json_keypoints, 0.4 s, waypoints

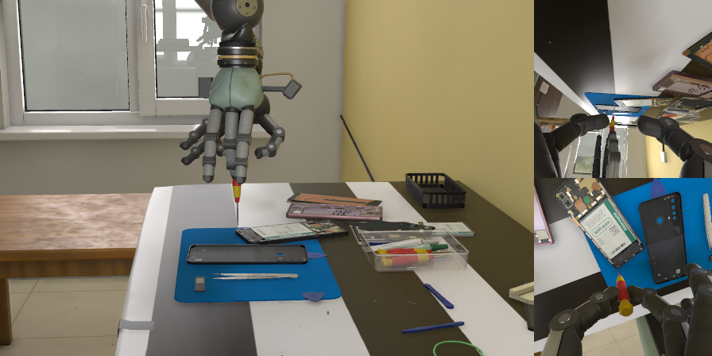R 329 83 808, -1 -9 -100, -24 -97 9, 5, tips 0 -13 144, 23 78 145, 0 11 146, -23 78 145. L 347 263 786, 0 -71 -70, 100 0 0, 29, tips 0 25 129, 23 -102 129, 0 -22 131, -23 -103 129. Base. Camera 307 -1061 1051, 6 97 -22, 100 -6 0
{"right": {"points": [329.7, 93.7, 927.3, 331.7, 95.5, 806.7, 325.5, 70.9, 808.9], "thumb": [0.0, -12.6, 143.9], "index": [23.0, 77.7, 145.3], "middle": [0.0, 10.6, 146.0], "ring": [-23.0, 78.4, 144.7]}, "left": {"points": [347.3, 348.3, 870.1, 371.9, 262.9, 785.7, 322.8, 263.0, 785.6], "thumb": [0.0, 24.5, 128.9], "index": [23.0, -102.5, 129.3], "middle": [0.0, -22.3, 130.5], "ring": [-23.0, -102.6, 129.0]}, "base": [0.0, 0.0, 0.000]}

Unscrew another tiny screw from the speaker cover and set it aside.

{"right": {"points": [335.6, 91.1, 927.1, 336.5, 89.5, 806.7, 318.1, 81.8, 808.3], "thumb": [0.0, 4.8, 135.5], "index": [23.0, 77.7, 144.5], "middle": [0.0, -20.1, 128.2], "ring": [-23.0, 78.1, 144.8]}, "left": {"points": [347.3, 348.3, 870.0, 372.0, 263.0, 785.6, 322.8, 263.1, 785.5], "thumb": [0.0, 25.2, 128.9], "index": [23.0, -102.1, 129.5], "middle": [0.0, -22.2, 130.5], "ring": [-23.0, -102.0, 129.6]}}
